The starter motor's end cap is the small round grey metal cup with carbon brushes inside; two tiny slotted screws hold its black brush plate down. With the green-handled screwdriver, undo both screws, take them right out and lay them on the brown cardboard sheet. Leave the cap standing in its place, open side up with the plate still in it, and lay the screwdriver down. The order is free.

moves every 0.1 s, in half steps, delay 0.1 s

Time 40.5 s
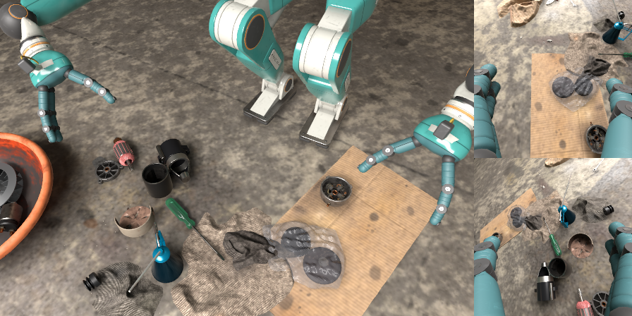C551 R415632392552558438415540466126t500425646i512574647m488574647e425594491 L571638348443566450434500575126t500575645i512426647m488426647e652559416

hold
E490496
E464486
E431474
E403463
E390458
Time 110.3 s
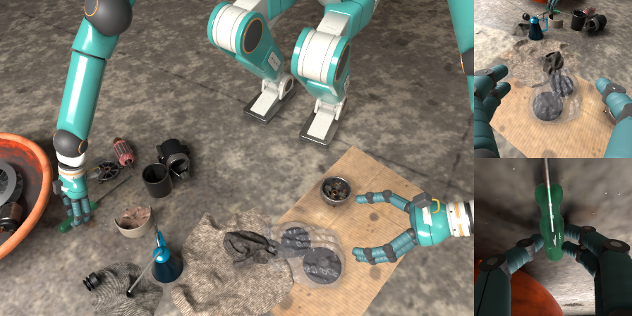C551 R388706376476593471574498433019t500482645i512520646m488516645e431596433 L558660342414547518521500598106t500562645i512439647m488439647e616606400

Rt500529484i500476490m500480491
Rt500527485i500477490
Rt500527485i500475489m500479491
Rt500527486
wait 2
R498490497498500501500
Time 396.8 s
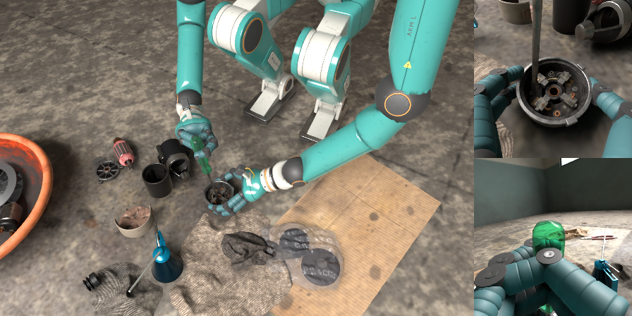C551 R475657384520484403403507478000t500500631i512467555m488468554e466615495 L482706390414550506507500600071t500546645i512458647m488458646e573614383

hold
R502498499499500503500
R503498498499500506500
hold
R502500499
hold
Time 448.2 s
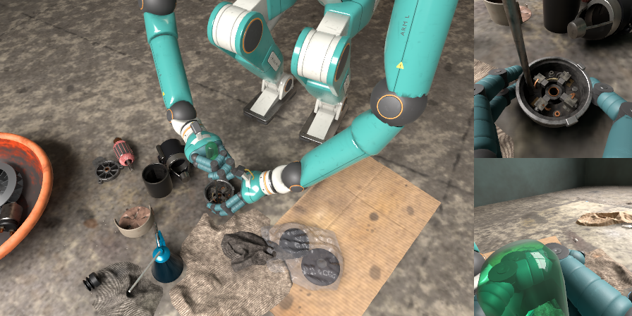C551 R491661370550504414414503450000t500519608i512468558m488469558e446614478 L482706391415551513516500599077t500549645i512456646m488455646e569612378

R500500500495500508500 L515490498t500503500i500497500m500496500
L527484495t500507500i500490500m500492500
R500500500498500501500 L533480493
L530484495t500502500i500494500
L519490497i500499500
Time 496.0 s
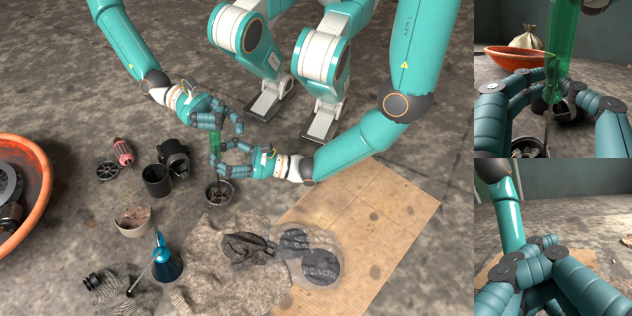C551 R497637386581503442442500419000t500500643i512468558m488469559e414595473 L483672398402488514515491598012t500515644i512486645m488485646e574613381

Rt500518491
Rt500517490
Rt500517491
Rt500517490
Rt500516490
Rt500516490
Rt500516490
Rt500516490
Rt500516489i500497510m500499516
Ri500498516
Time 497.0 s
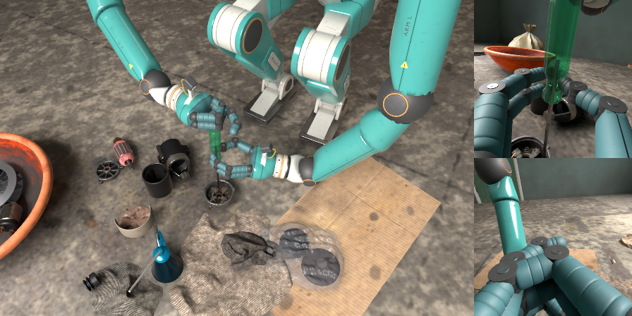C551 R497637386581503442442500419000t500507636i512468559m488469559e414595473 L483672398402488514515491598012t500515644i512486645m488485646e574613381

Rt500515489i500498516m500499517
Rt500513490i500499517
Rt500512490
Rt500512490
Rt500512490i500499517
Rt500512490
Rt500511490m500499517
Rt500511490
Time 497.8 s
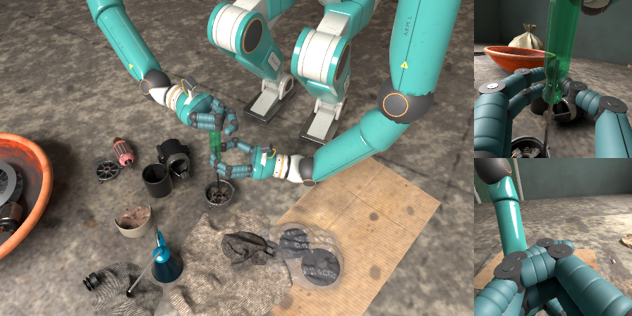C551 R497637386581503442442500419000t500515624i512469560m488469560e414595473 L483672398402488514515491598012t500515644i512486645m488485646e574613381

Rt500511490
Rt500510489
Rt500510489
Rt500510489
Rt500509489
Rt500509489
Rt500509489
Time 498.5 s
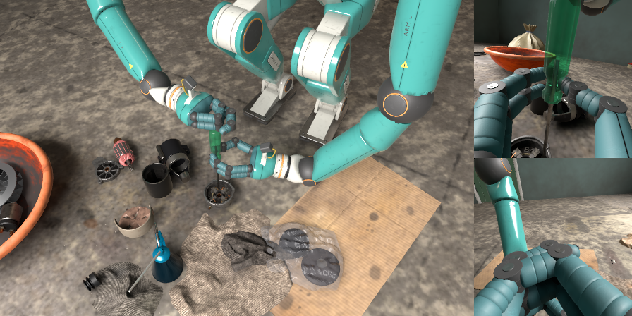C551 R497637386581503442442500419000t500518616i512469560m488469560e414595473 L483672398402488514515491598012t500515644i512486645m488485646e574613381

Rt500508488
Rt500508488
Rt500508488
Rt500507488
Rt500498507
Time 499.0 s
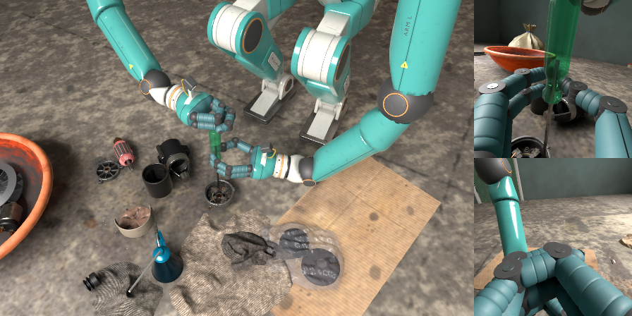C551 R497637386581503442442500419000t500520609i512469560m488469560e414595473 L483672398402488514515491598012t500515644i512486645m488485646e574613381

Rt500484522
Rt500482520
Rt500481515m500499517
Rt500471518i500499517m500499517
Rt500470516m500499516
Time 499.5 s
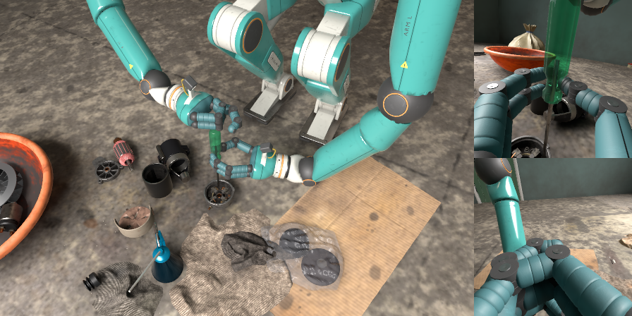C551 R497637386581503442442500419000t500491640i512466560m488467559e414595473 L483672398402488514515491598012t500515644i512486645m488485646e574613381

Rt500468512i500499516m500499516
Rt500465507i500499515m500499516
Rt500463503m500499515
Rt500463499i500500514m500499515
Rt500462494i500500514m500499515
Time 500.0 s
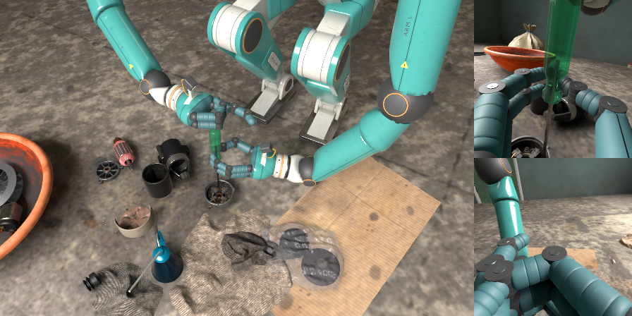C551 R497637386581503442442500419000t500447651i512464558m488465557e414595473 L483672398402488514515491598012t500515644i512486645m488485646e574613381

Rt500463489i500500514m500499514
Rt500470488i500500514
Rt500476488i500500513m500500514
Rt500482489i500501513m500500513
Rt500486491i500501513
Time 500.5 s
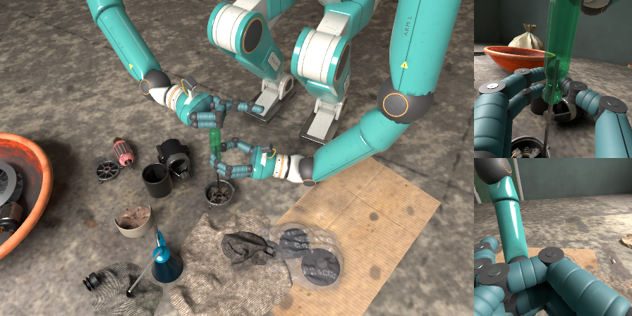C551 R497637386581503442442500419027t500419643i512463557m488464556e414595473 L483672398402488514515491598012t500515644i512486645m488485646e574613381

Ri500501513m500500513
Ri500501512m500500513
hold
hold
hold
hold
hold
hold
hold
Ri500498516m500497516
hold
hold
Ri500498517m500497516
hold
hold
Ri500498517
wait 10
R493494504504502500500
R487486513509506499500
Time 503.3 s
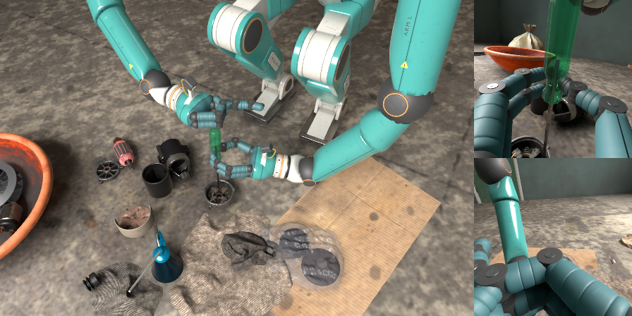C551 R497637387581503441441501419030t500416640i512462557m488463556e414594473 L483673398402488514515491598012t500515644i512486645m488485646e574613381

R471472525515510498500
R461462536521514496500
R459462540525516494500
R464466537526518493500 L500498500
R472478530527518495500 L500490500
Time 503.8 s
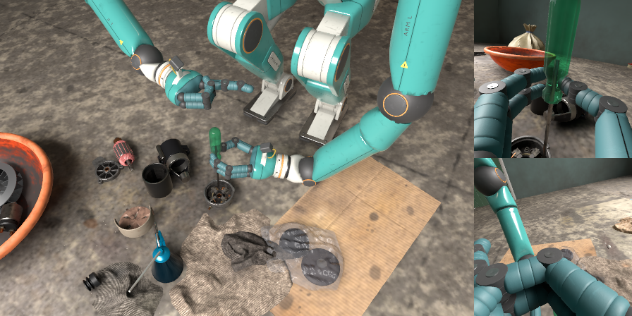C551 R488629394574512434433517428030t500416640i512462557m488463556e406583487 L483672398402487514515491598012t500515644i512486645m488485646e574613381

R480490524529518493500 L500480500
R488500519529520493500 L500468500
R494506516529520493500 L501456497
R499510513529520493500 L506456480500498500500t500482492i500515494m500519492
R499514510529520493500 L510462460500494500500t500479489i500518492m500521490
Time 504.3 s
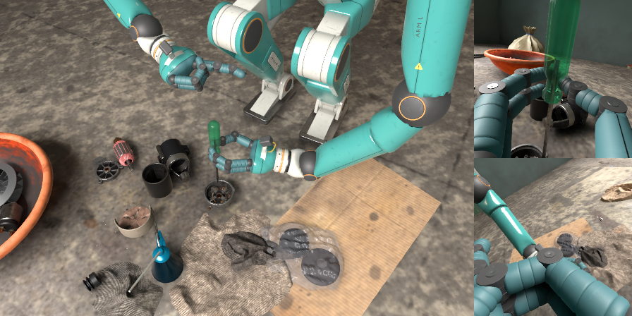C551 R484628400562528427423538449030t500416640i512462557m488463556e407580498 L483664398402488514515491598012t500515644i512486645m488485646e582610374

R500514512532518494500 L516474440500492500500t500476487i500520491m500523489
R500514512532518494500 L520486426498490501500i500519491
R501514509529520493500 L519492422497490499500t500476488i500520491m500524489
R501514509529520493500e524520520 L519492422499490498500
R499514510530520495500e522518512 L521490421500488500500
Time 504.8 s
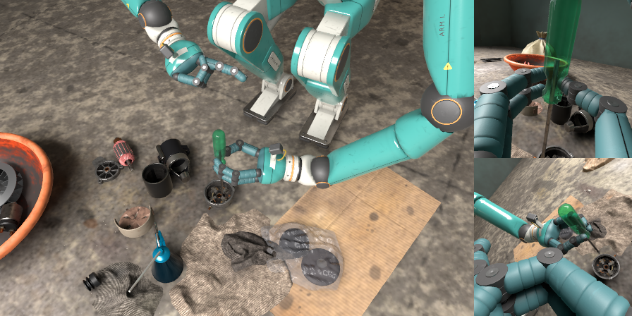C551 R483632403551546427419554477030t500416640i512462557m488463556e413584504 L488659379401489506507493599011t500514643i512487645m488485646e589605367

R498514508530520495500 L520490423498488501500
R501514509530520495500 L518492427498490501500
R501514509532520494500 L516494435500490500500
R501514509532518494500 L512494452
R498514508530518495500 L506496472500496500500
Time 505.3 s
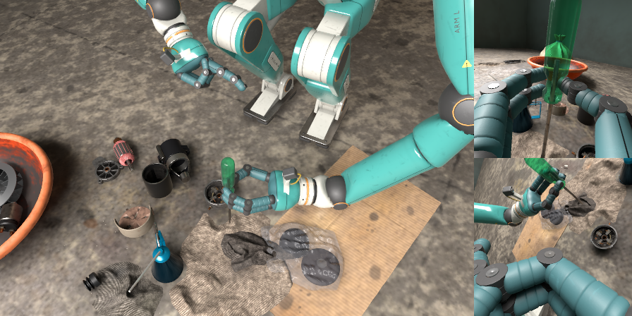C551 R483637405541564435421560509030t500416640i512462557m488463556e419590506 L493657360401489496497493600011t500514643i512487645m488485646e592601362

R500514507529520493500e531530497 L503498486
R500514507529520493500e542536499
R498516508530520495500e548540498
R499520510532518494500e552542493
R501528509532518494500e557542492
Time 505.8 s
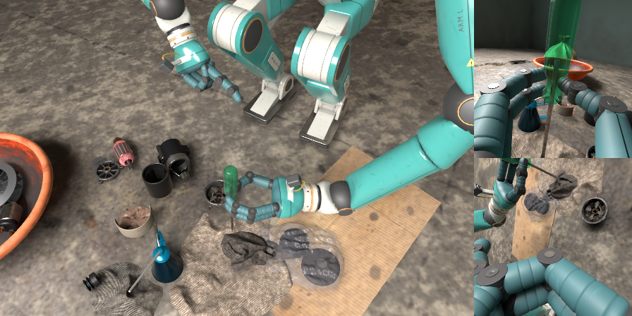C551 R482642408535580450430557542030t500416640i512462557m488463556e430600505 L494657357401489495496493600011t500514643i512487645m488485646e592601362

R503536508530518495500e563540491
R505552508527518495500e572538497
R506570510524516497500e566530499
R509586511515510498500e544516503
R511598510507504500500e528508503
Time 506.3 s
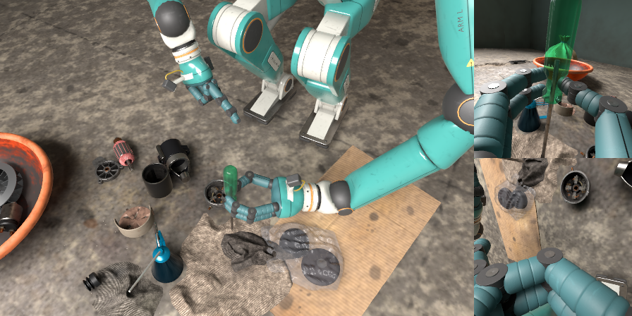C551 R484659411532588465440548564030t500415640i512462557m488463556e447608504 L494657357401489495496493600011t500514643i512487645m488485646e592600362

R513604509e523508502
R514604508e521508496
R511602507e521510492
R511602507e521512484
R511602507e521514477
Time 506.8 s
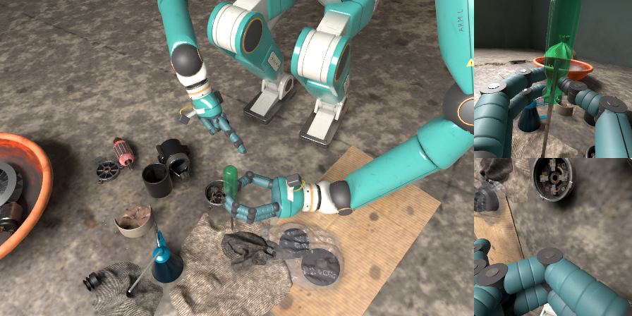C551 R487684413532588466440547565030t500415640i512462557m488463556e452611502 L494657357401489495496493600011t500514643i512487645m488485646e592601362

R513600509e520514471
R511596507e517514468
R510586505e517514463
R505566504e510510468
R502548503
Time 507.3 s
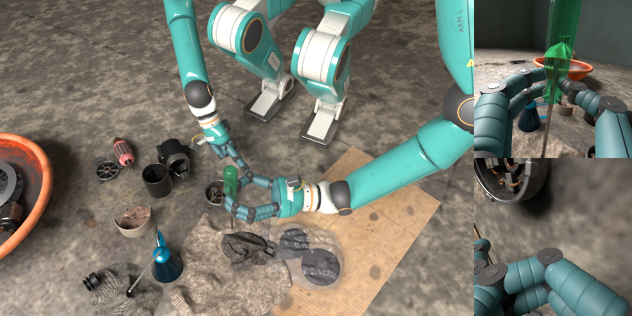C551 R491710415532588466440547565030t500415640i512462557m488463556e457615493 L494657357401489495496493600011t500514643i512487645m488485646e592600362

R500534500
R500524500
R497512499
R498504501
hold
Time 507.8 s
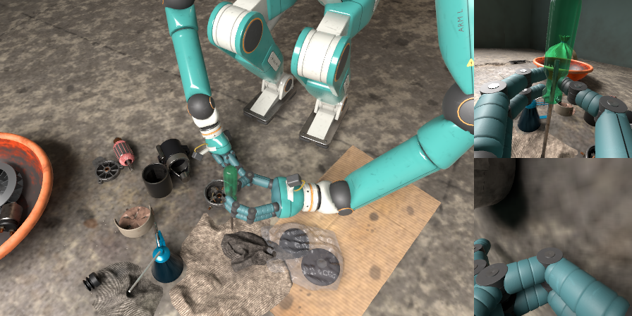C551 R491717415532588466440547565030t500415640i512462557m488463556e457616489 L494657357401489495496493600011t500514643i512487645m488485646e592600362

hold
R500506500
R500510500
R499512503501500502500
R496510505505500504500
R493508507507500507500t500489492
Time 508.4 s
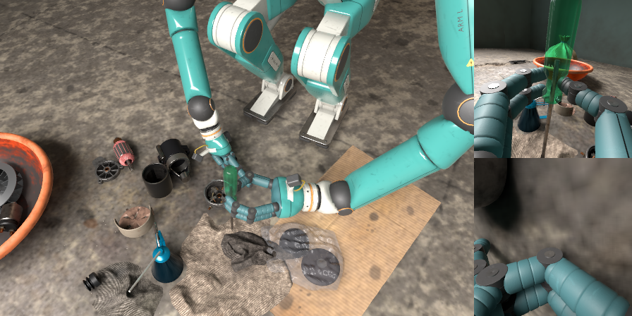C551 R490719415531589466439546565031t500414640i512462556m488463555e458616488 L494657357401489495496493600011t500514643i512487645m488485646e592600362

R493508507507500507500t500485489i500498517
R494508506506502506500t500484487i500498517
Rt500484487i500498517m500497516
Rt500488489i500497517
Rt500496496i500497517
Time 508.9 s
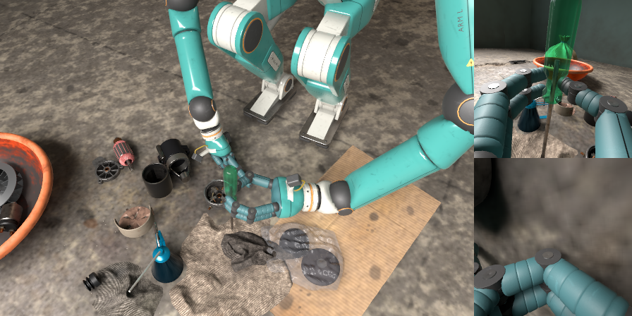C551 R489720416527591469438541567043t500402632i512461555m488462554e460616488 L494657357401489495496493600011t500514643i512487645m488485646e592600362

R500502500503500501500t500503502
R498502504505500504500t500504503m500497516
R495504508507498507500t500506504m500497516
R493508511510500508500t500507504m500497516
R491510513513500509500t500509505
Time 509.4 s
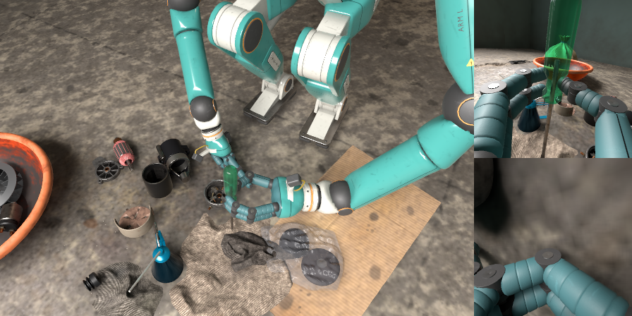C551 R489720416525592472437538568039t500405634i512460556m488462555e461616488 L494657357401489495496493600011t500514643i512487645m488485646e592600362

R490512514t500510505
Rt500512507
Rt500514508
Rt500517509
Rt500518510
R487518517511500510500t500518510
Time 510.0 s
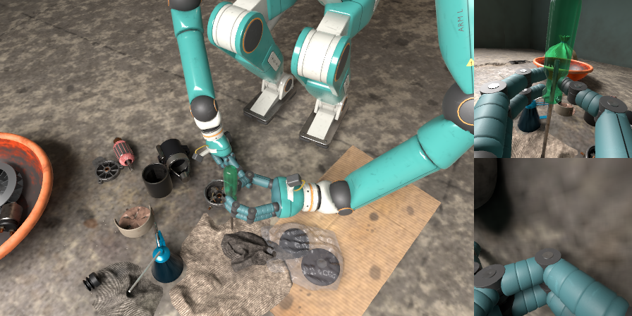C551 R489719416525593472437537568037t500408635i512460556m488462555e461616488 L494657357401489495496493600011t500514643i512487645m488485646e592600362

R483520522515500512500t500518510
R483524525517502513500
R481526526519502514500t500519511
Rt500521511
R482528523t500523512
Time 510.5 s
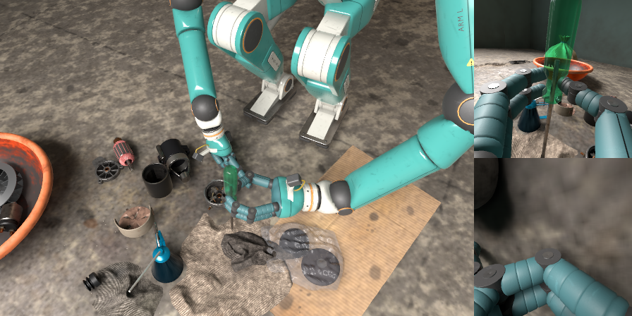C551 R488719417522594474436534568038t500406635i512460556m488462555e463616488 L494657357401489495496493600011t500514643i512487645m488485646e592600362

Rt500524512
Rt500525513
Rt500521511i500498512m500497512
Rt500515508i500501536m500500536
Rt500507504i500533581m500531581
Rt500496497i500591595m500589596
Rt500494495i500639576m500638577
Rt500495495
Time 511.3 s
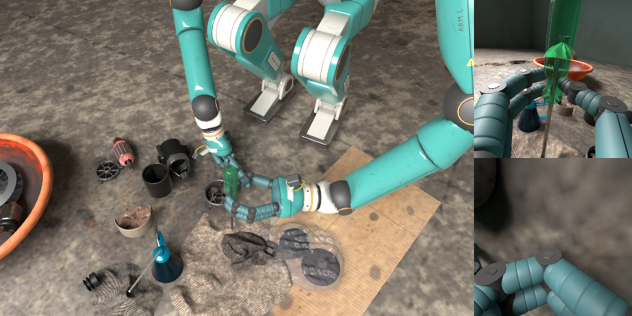C551 R488720417522594475435534569039t500402632i512457558m488459557e463616488 L494657357401489495496493600011t500514643i512487645m488485646e592601362

Rt500496497
Rt500495496i500641576
Rt500495495
Rt500497496i500641575m500640576
Rt500497495
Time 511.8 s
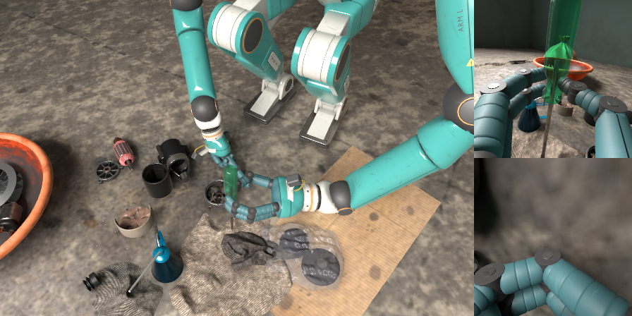C551 R487720418521595476435532569043t500397627i512457558m488458557e463616488 L494657357401489495496493600011t500514643i512487645m488485646e592600362

Rt500494493
Rt500492491m500641576
Rt500492491
Rt500492490
Rt500491490 Li500519491m500525488
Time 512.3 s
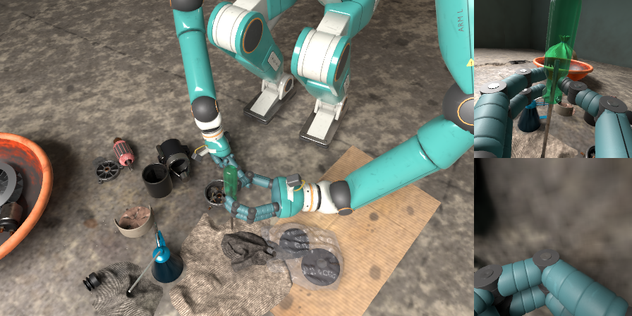C551 R487721418520595477435531570044t500396626i512456556m488457556e463617487 L494657357401489495496493600011t500514643i512487645m488485646e592600362

Rt500490489
R495512510509500506500
Rt500491489m500655563
Rt500491489m500667544
Rt500490488m500670539
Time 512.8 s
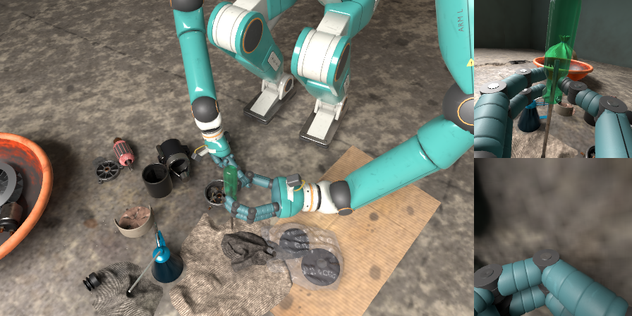C551 R486721419519596479435529570047t500393623i512456557m488457556e463617487 L494657357401489495496493600011t500514644i512487645m488485646e592600362

Rt500490487
hold
Rt500490487
Rt500491488m500663552
Rt500476476m500650571
Rt500463469m500644575
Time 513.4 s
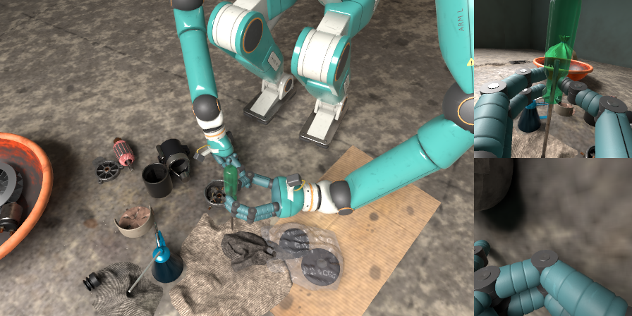C551 R488719416522594474435534568029t500410633i512455556m488457555e463616488 L494657357401489495496493600011t500514644i512487645m488485646e592600362

Rt500470471m500642577
Rt500484478
Rt500485479m500658560
Rt500484479m500661556
Rt500484480m500648572
Rt500484479m500644576
Rt500485481m500643577
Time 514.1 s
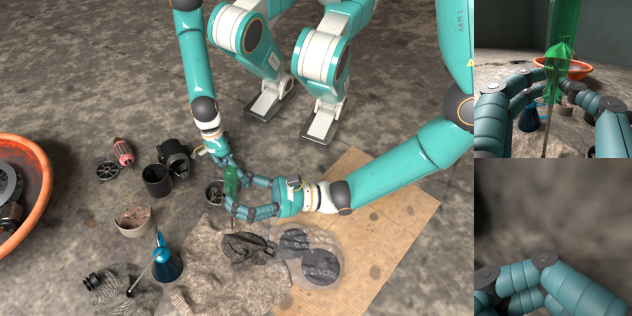C551 R486721419520596478435530570046t500393623i512455556m488456555e463616488 L494657357401489495496493600011t500514644i512487645m488485646e592600362

Rt500484478m500659559
Rt500485481m500663552
Rm500670540
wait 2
R499508506510500508500t500486481
R496508509515500512500t500485481m500657562
R493510511516498514500t500485481m500647574
R491510513516500514500m500643576
R495512510515500512500m500642577
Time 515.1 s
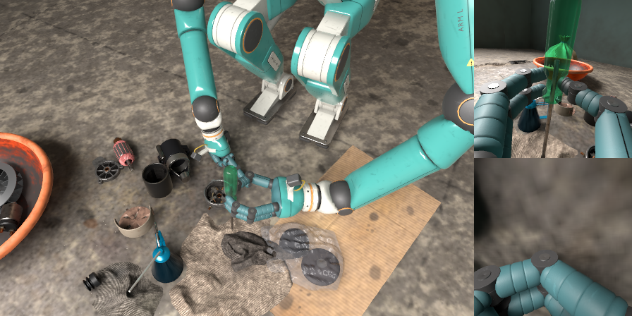C551 R485720420516597482434524571047t500392622i512455556m488456555e464617488 L494657357401489495496493600011t500514644i512487645m488485646e592600362

hold
Rt500487482
Rt500486481
Rt500486482
hold
hold
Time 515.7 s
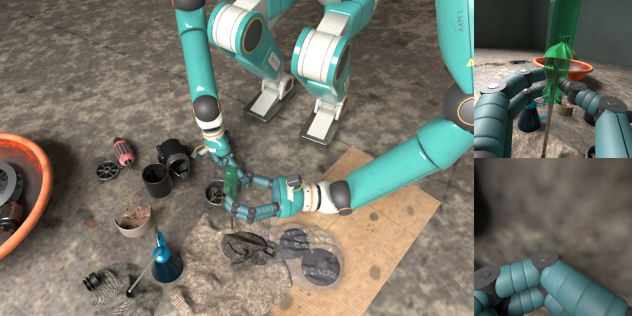C551 R485720420516597482434524571046t500393622i512455556m488456555e464617488 L494657357401489495496493600011t500514644i512487645m488485646e592600362

Rt500488483
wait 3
Rt500487482
hold
Rt500486482
hold
hold
Rt500487483
hold
hold
R494514513516500514500
R491512515521500518500t500488484
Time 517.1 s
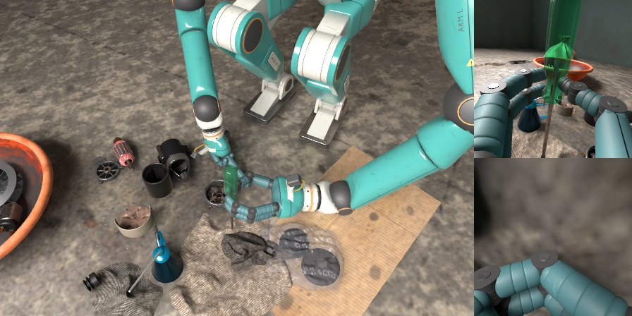C551 R485720420515597482434524571046t500393622i512455556m488456555e465617488 L494657357401489495496493600011t500514644i512487645m488485646e592600362

R488514519523500518500e511506472
R487516520523500518500
R488518519521500518500
R488522519519500514500t500488485
hold
